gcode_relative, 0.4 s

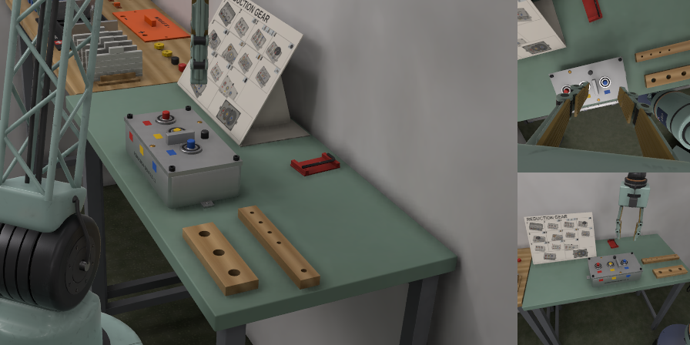R 488 -421 273, 0 0 -100, -94 34 0, 69. Base. Camera -1006 161 869, 80 -39 -46, -41 -91 5

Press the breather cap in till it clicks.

M2
